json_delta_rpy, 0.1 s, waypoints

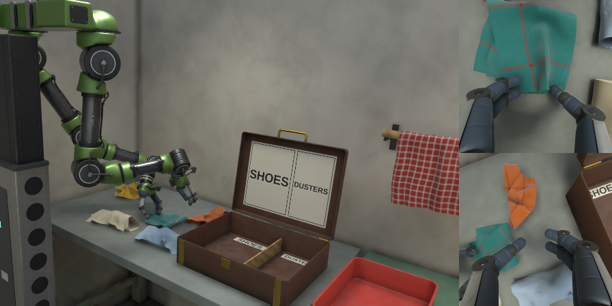R 457 -311 933, 42 -12 -90, -26 -97 0, 30, tips 0 -24 146, 12 23 147, -12 23 147. L 452 -95 809, 1 -34 -94, -100 -4 0, 46, tips 0 32 145, 12 -31 147, -12 -31 146. Base. Camera -783 -1377 1532, 80 56 -23, 58 -81 5

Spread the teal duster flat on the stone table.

{"right": {"position": {"x": 0.7, "y": 0.6, "z": 0.1}, "rotation": {"roll": -0.2, "pitch": 0.0, "yaw": -0.1}, "thumb": {"thumb_x": 0.0, "thumb_y": -0.1, "thumb_z": 0.3}, "index": {"index_x": 0.0, "index_y": 0.7, "index_z": 0.1}, "middle": {"middle_x": 0.0, "middle_y": 0.8, "middle_z": 0.1}}, "left": {"position": {"x": 0.1, "y": 0.0, "z": 0.1}, "grip": 0.37, "thumb": {"thumb_x": 0.0, "thumb_y": 0.3, "thumb_z": -0.1}, "index": {"index_x": 0.0, "index_y": 1.5, "index_z": -1.1}, "middle": {"middle_x": 0.0, "middle_y": -0.4, "middle_z": 0.1}}, "base": {"forward": 0.3, "left": 0.0, "turn_left": 0.0}}
